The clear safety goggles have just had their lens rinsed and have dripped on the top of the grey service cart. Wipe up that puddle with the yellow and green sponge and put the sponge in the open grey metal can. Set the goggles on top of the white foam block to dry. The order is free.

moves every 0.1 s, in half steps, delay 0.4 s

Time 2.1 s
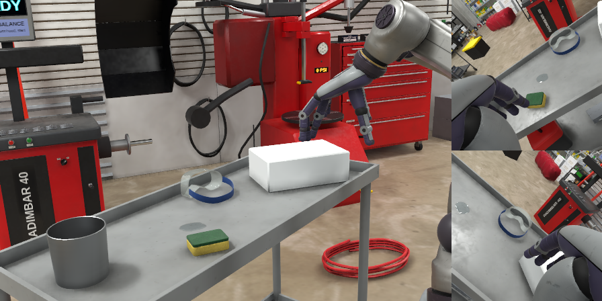C514 R579561573500600500416500555106t516488636i528615637m506616638r482616634 L557554489500600500583501444106t517512636i528385637m506384638r482384634

hold
R486506508t500506501i499494501m500494500r501494500
R467514519499502502500t500511501i499489501m500488500r501488500
R447522531500502504500t500507501i499488500m500488500r501488500
R427530542502502507500t500505500i500497500m500495500r500496500
R416532549501504509500t500504500i500497500m500497500r500497500
R414534550503506510500t500509501i500497501m500498500
R415534553504506512500t500501500i500499500
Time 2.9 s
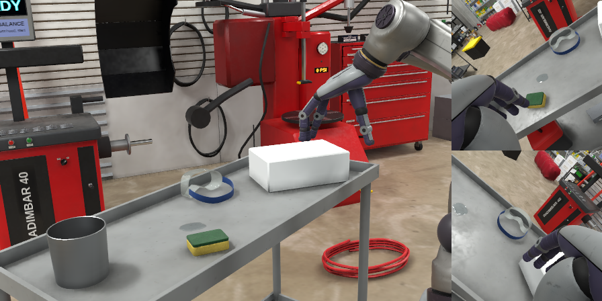C514 R575563576499600499417500556094t517496637i528606639m506607638r483607634 L557554489500600501583501444106t517512636i528385637m505384638r482384634

R413534552503506514500t500505500i500498500m500498500
R413532552503506514500t500514500i500493500m500495500
R413532552504506512500t500499500i500501500m500499500
R413532552503506514500t500493499i500503499m500502500
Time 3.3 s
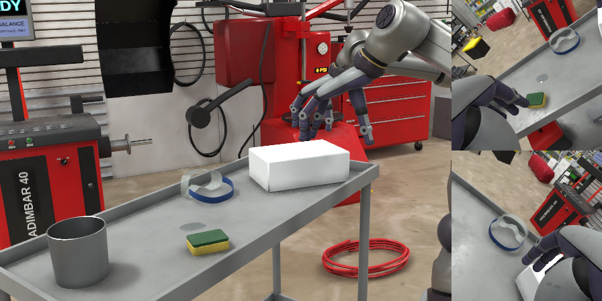C514 R559569585495600499418496558084t517502637i527602639m506603638r484603634 L557554489500600501583501444106t517512636i528385637m506384638r482384634

R411532551503506514500t500491499
R411532551503506514500
R412530549503506514500
R409530550503506514500
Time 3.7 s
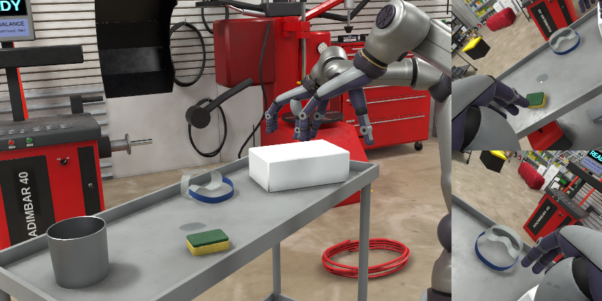C514 R538577597485599501422488561075t517507638i527599639m505600638r484602634 L557554489500600501583501444106t517512636i528385637m506384638r482384634

R409532550502506512500
R412532549502506512500
R412532549504506512500
R409534550504504512500
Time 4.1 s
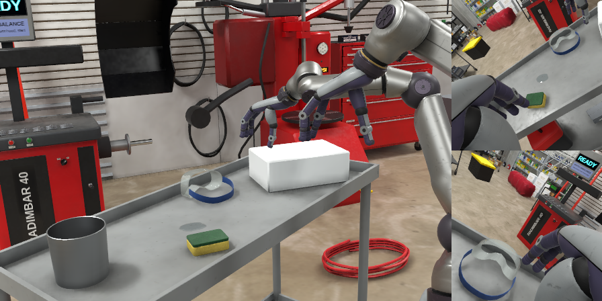C514 R518584608476597503426480564084t516501637i527602638m505602638r484602634 L557554489500600501583501444106t517512636i528385637m505384638r482384634

R408534548504504512500
R411536547504506512500
R414540544502504512500
R427542538503504510500
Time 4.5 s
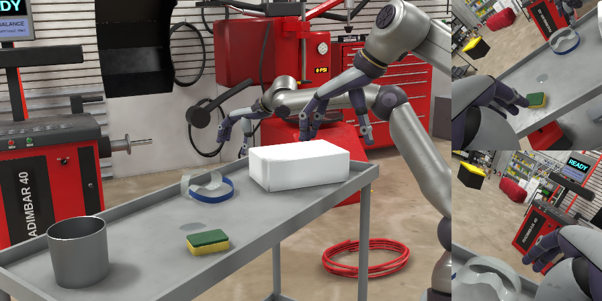C514 R499591619469595505431474567084t516501637i527602638m505602638r484602634 L557554490500600501583501444106t517512636i528385637m505384638r482384634

R447540526503504508500
R466526515
R484512507501500503500
hold
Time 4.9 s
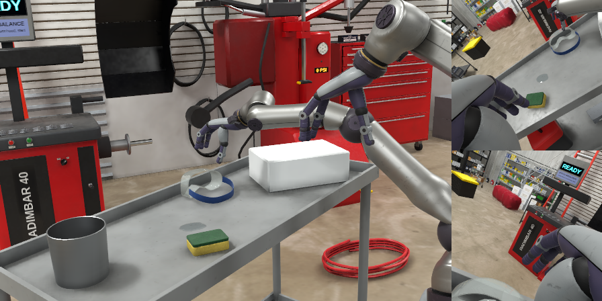C514 R480599629462592506435468569084t516501637i527602638m506602638r484602634 L557554490500600501583501444106t517512636i528385637m505384638r482384634

hold
R500500500
R499510502500502500500
R499522502500504500500
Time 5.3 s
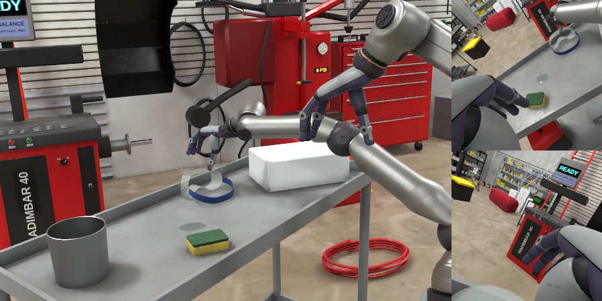C514 R474604632460591508436466569084t516501637i527602638m506602638r484602634 L557554489500600501583501444106t517512636i528385637m505384638r482384634

R497530501500504500500
R495534502499504502500
R493538502
R493538502500502500500
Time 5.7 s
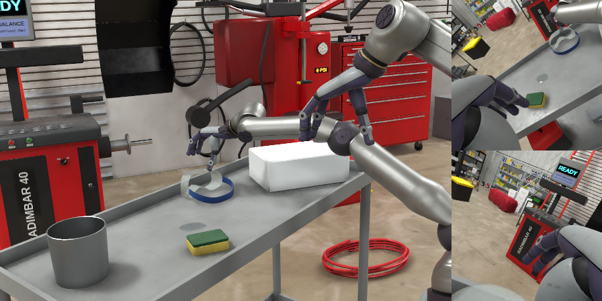C514 R474606632460591509437465570084t516501637i527602638m505602638r484602634 L557554490500600501583501444106t517512636i528385637m505384638r482384634

R493534502
R492532503
R495518502
hold
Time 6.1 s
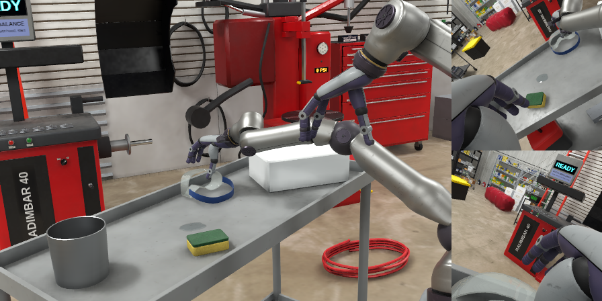C514 R473613632459591509439465571084t516501637i527602638m506602638r484602634 L557554490500600501583501444106t517512636i528385637m506384638r482384634

hold
hold
Rt500506500i499493500m500495500r500495500
Rt500512500i499488500m500489500r501489500
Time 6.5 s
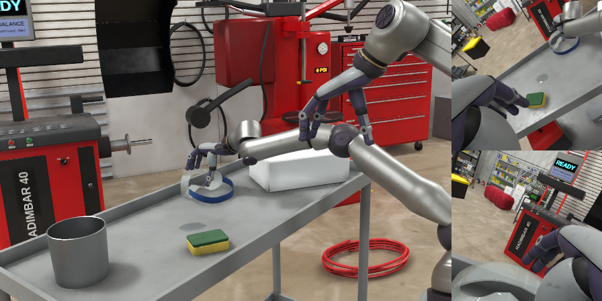C514 R472618633460591510439465571084t516501637i527602638m506602638r484602634 L557554489500600501583501444106t517512636i528385637m506384638r482384634

Rt500512500i499487500m500488500r501488500
Rt500511500i499487500m500488500r501488500
Rt500510500i499488500m500488500r501488500
Rt500509500i500502500m500488500r501488500
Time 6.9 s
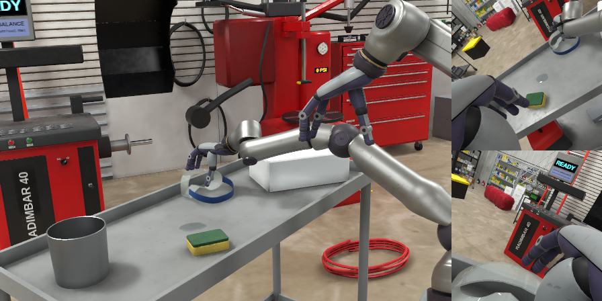C514 R472618633460591510439465571077t517505637i527597638m506599638r484599634 L557554490500600501583501444106t517512636i528385637m506384638r482384634

Rt500509500m500488500r501487500
Rt500497500m500487500r501487500
Rt500501500i499494500m500499499r500499500
Rt500509498i499489499m500501498r500504500
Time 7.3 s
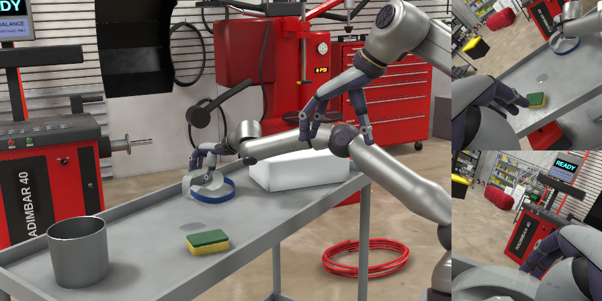C514 R472618633459591510439465571050t517518637i525583638m505585638r485585634 L557554490500600501583501444106t517512636i528385637m506384638r482384634

Rt500516497i499488499m500502498r500504499
Rt500512498m500497498
R502492501t500511498i499492499m500493498r500497499
R502476501r500498500
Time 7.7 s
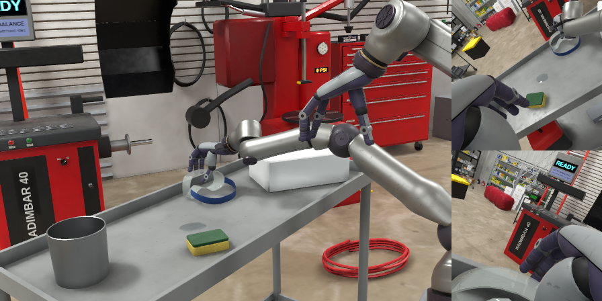C514 R472618633459591510439465571046t517518637i526587638m506575639r486572634 L557554489500600501583501444106t517512636i528385637m506384638r482384634

R507454503502500501500t500512498
R517434507502502501500m500494499r500499500
R534420513
R547414516500502500500
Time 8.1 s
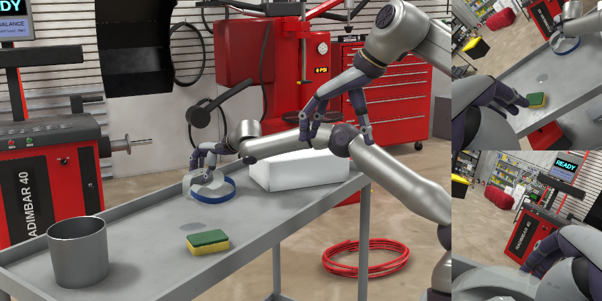C514 R472617633460591509439466571040t517523636i525580638m506578638r486575633 L557554490500600501583501444106t517512636i528385637m505384638r482384634

R562414522500502500500
R573422527500504500500
R581434534
R589446537500504500500
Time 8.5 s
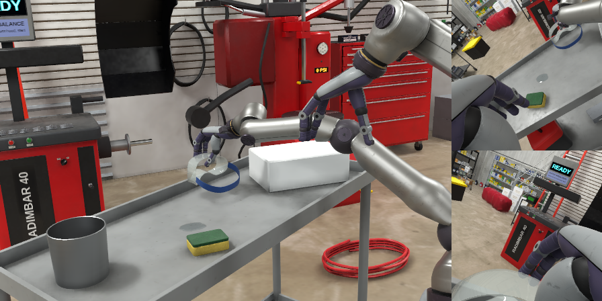C514 R477603635459591511440464572038t517523636i525578638m505577638r486575634 L557554490500600500583501444106t517512636i528385637m505384638r482384634

R592458538
R596466540500504500500
R595478542
R599484543499504497500
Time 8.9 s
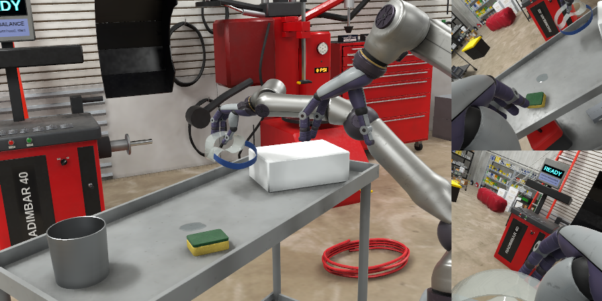C514 R491588640459590512442464573038t517523636i525578638m505577638r486575634 L557554489500600501583500444106t517512636i528385637m505384638r482384634

R601492544t500513498r500498499
R597502542
R597510542500504500500
R595518542
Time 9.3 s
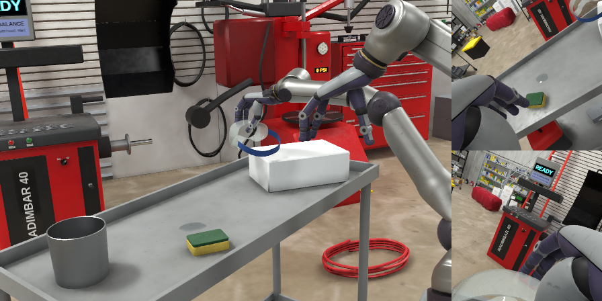C514 R514580651459590513444464575038t517523636i525578638m506577638r486575634 L557554489500600501583500444106t517512636i528385637m505384638r482384634

R586524538499504497500
R564524529
R540518518
hold
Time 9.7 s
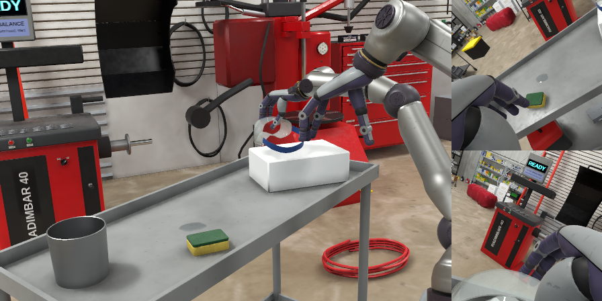C514 R536581660459590514446464576037t517523637i525578638m505577638r486574633 L557554489500600501583500444106t517512636i528385637m505384638r482384634

hold
R500500500
hold
R496506499
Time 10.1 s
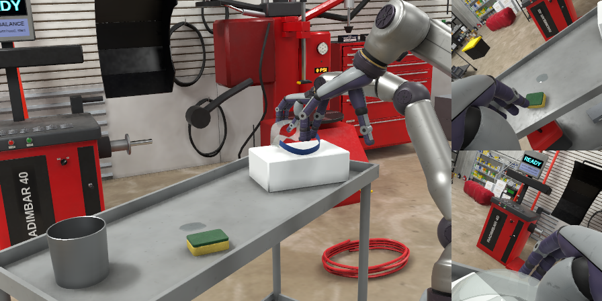C514 R548586666460591514446465577037t517524637i525578638m506577638r486574633 L557554490500600501583501444106t517512636i528385637m506384638r482384634

R491516496
R489524496
R493528497
R496522499
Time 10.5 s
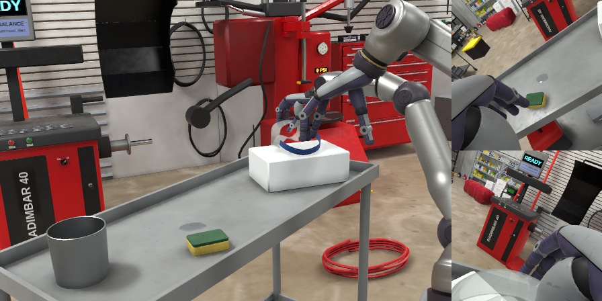C514 R548586666461591514446465577037t517524637i525578638m505577638r486574633 L557554490500600501583501444106t517512636i528385637m505384638r482384634

hold
R499506502
Rt498511498i500493499m500492498
hold
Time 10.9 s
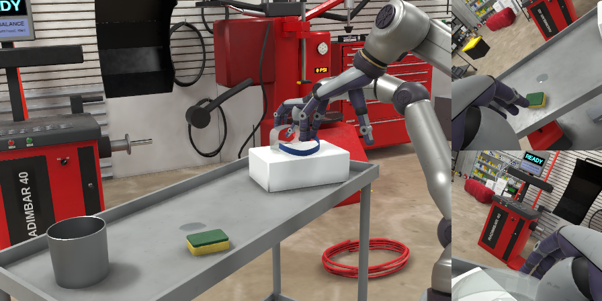C514 R546590665461591513446466577038t518524637i525579638m505578639r486575634 L557554489500600501583501444106t517512636i528385637m506384638r482384634

R500504500502498501500t499506499i500496500m500496499r500499500
Rt500501500i500500499m500501500r500501500
Rt500499500i500501500
Rt500498500i500501500m500502500r500502500
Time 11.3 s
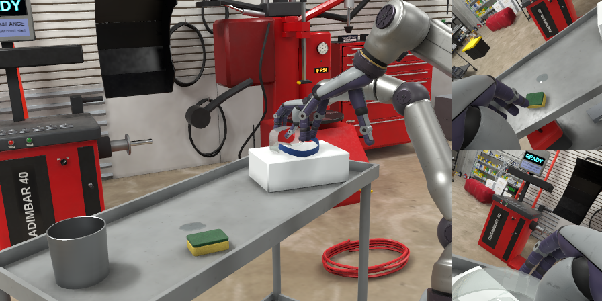C514 R546591665461591513446466577038t518524637i525579638m506578639r486575634 L557554489500600501583501444106t517512636i528385637m505384638r482384634

Rt500498500i500502500m500502500r500502500
Rt500498500i500503500m500503500r500503500
Rt499492500i501508500m500509499r499511500
Rt499487500i501512500m500514499r499514500
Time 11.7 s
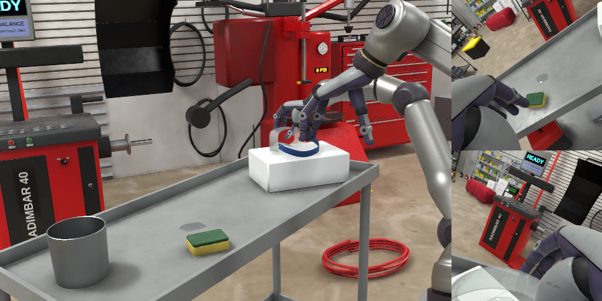C514 R546592665461591513446466577042t518522637i525581638m505580639r486577634 L557554489500600501583501444106t517512636i528385637m506384638r482384634

Rt499483500i501516500m500516499r499517500
Rt499487500m500512499r499514500
Rr499509500
hold
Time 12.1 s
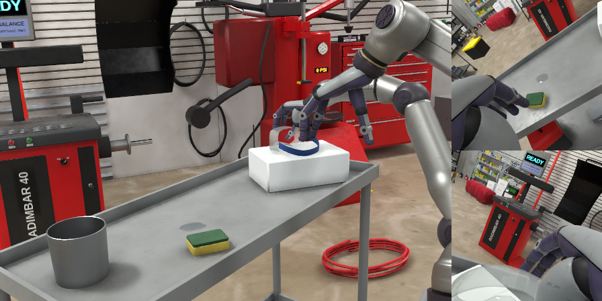C514 R546592665460591513446465576049t518519637i526585638m505584639r485582634 L557554490500600501583501444106t517512636i528385637m505384638r482384634

Rm500501500
hold
R503486499 L493510506499502504500
R508464497 L478526517496506509500
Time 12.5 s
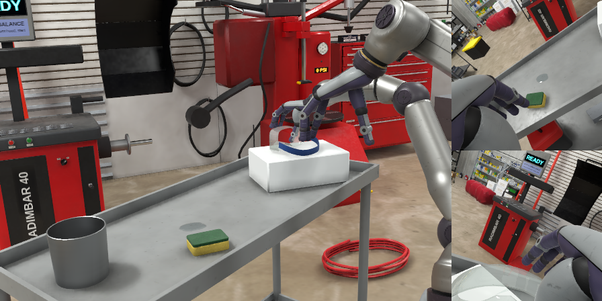C514 R546592665460591513446465576083t517502637i527601638m505601638r484601634 L557554490500600501583501444106t517512636i528385637m506384638r482384634

R513446494 L463544528492512514500
R516438493 L451560537490516520500
R515440482499500497500 L445570543489518523500
R510448463498500495500 L443574546488520525500
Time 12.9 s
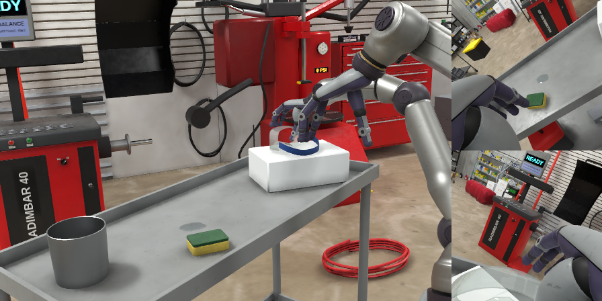C514 R547589665460591513446465576084t516501637i527601638m505602638r484602634 L556556491498600500582502443106t517512636i528385637m505384638r482384634

R503462437498498495500 L442574548489520528500
R498476411498498495500 L442574550489520528500
R498488396498498493500 L443574553488518525500
R499492392498496493500 L441574552488518525500
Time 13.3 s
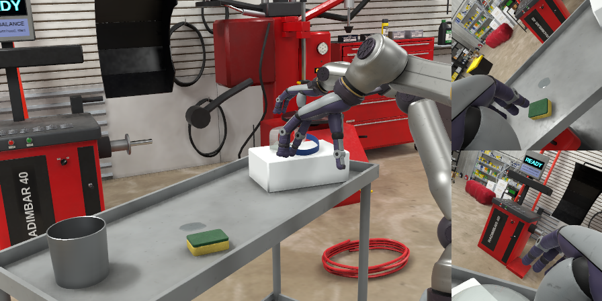C514 R550577662462591513445466577084t516501637i527601638m506602638r484602634 L544569499482598493574508434106t517512636i528385637m505384638r482384634

R502492391500496494500 L440572554488520525500
R504490392500496494500 L440572554489520523500
R508488393500494494500 L441572556489518522500
R509484394500494496500 L439570556489518522500
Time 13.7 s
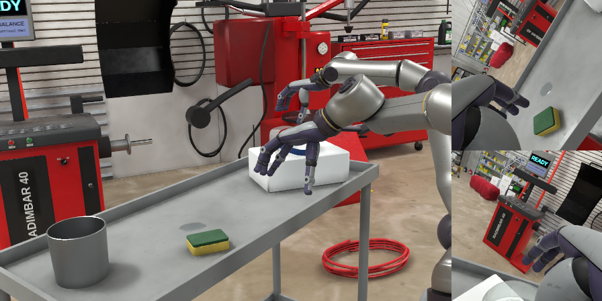C514 R550572642466593512443469576084t516501637i527601638m506602638r484602634 L531584510463592487562514423106t517512636i528385637m506384638r482384634

R511484407499496497500 L438570553489518522500
R507486428499498497500 L437568546490516520500
R504492452 L440564537490514515500
R502498479498498499500 L451550521493512512500
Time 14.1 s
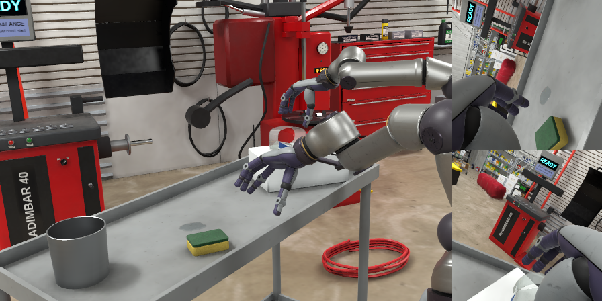C514 R552569619470594512439471574084t516501637i527601638m506602638r484602634 L517599521446583485549516414106t517512636i528385637m505384638r482384634

L468534509496508509500
L486514503
hold
hold
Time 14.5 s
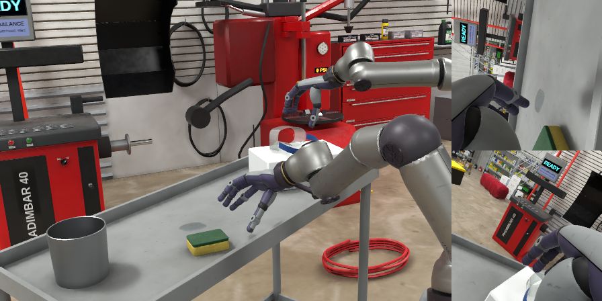C514 R553567605471595513438471573084t516501637i527601638m506602638r484602634 L504612530434574484537513408106t517512636i528385637m505384638r482384634

hold
hold
hold
Lr500501500
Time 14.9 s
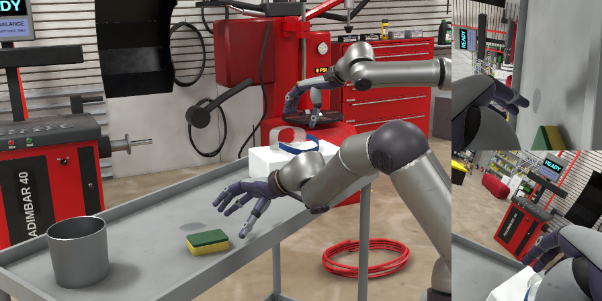C514 R553567605471595512438471573084t516501637i527601638m505602638r484602634 L501615531432571485535514407106t517512636i528385637m506384638r482384634

Lr502517502
Lr505553493
Lr506573470
Lr504558461
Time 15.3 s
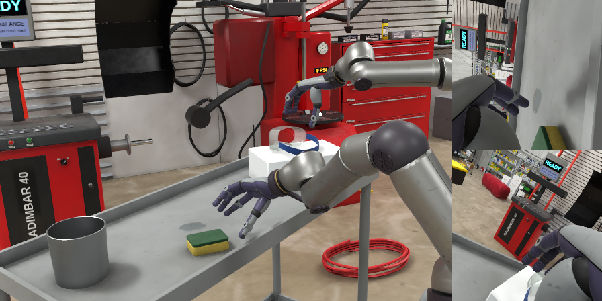C514 R553567605471595512438472573084t516501637i527601638m505602638r484602634 L501615531432571485535514407106t517512636i528385637m506384638r482384634

Lr502530465
Lr501510481
Lr500504491
L498502499t500498501i500502501m500503500r500502496
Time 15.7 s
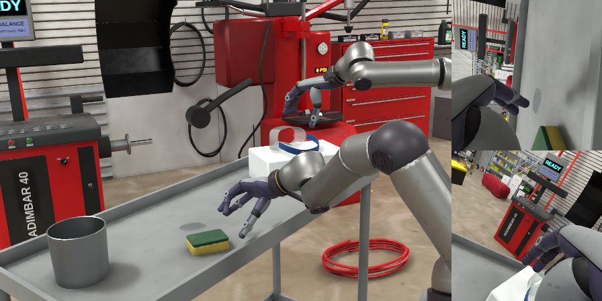C514 R553567605471595512438472573084t516501637i527601638m506602638r484602634 L501615531432571485535514407106t517512636i528385637m505384638r488451617

L486512497t500492501i499508501m500508500
L472524493i499508501m500501500
L466530493t500490503i500504501m500504501r500500497
L468532494t500502500i500499499m500502500r500500499
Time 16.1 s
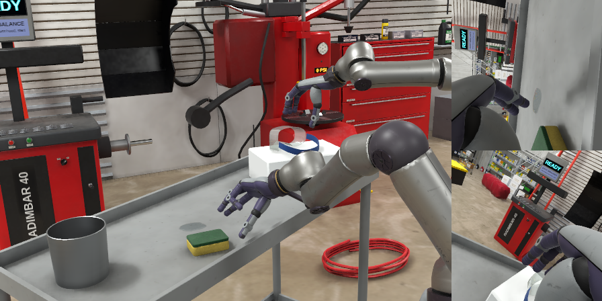C514 R553567605471595512438472573084t516501637i527601638m505602638r484602634 L501615531432571485535514407106t517512636i528385637m506384638r489468591

L471530493500498500500t500502499i500502499m500504499
L476524495t500503499i500502499m500504499r500500501
L486512497t500499500i500504500m500505500
L496504499t500497499
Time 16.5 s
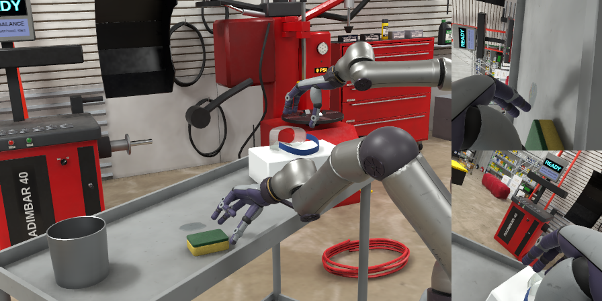C514 R553567605471595512438472573084t516501637i527601638m505602638r484602634 L495620530432572485535514407095t517503638i528393639m506390638r489469587

Lt500497499m500502500
Lt500497500
Lt500493501i500506500m500506500r500501497
Lt500494500i500505500m500505500r500500501
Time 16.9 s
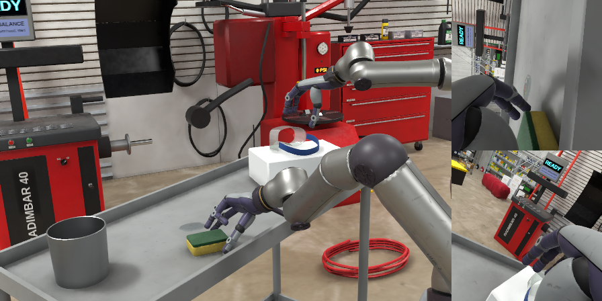C514 R553567605471595512438472573084t516501637i527601638m506602638r484602634 L491624529432571485535514408093t517505637i527396638m505395638r489470588

Lt500490500i499509500m500509500r500500501
Lt500491500i499511500m500512500
Lt500490500i499511500m500512500
Lt500490500i499511500m500511500
